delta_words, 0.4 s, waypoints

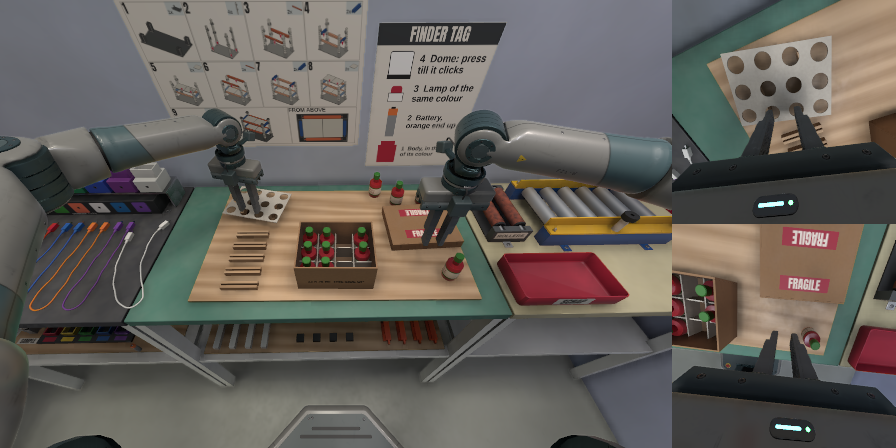R 229 475 379, -1 100 0, 100 1 0, 23. L -265 553 566, 0 100 1, 98 0 -22, 38. Base. Head 0 48. Camera 613, 0 74 67, 100 0 0

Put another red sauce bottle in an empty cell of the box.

R right 72 down 4 near 7 tipaway 0 L right 0 B500500500
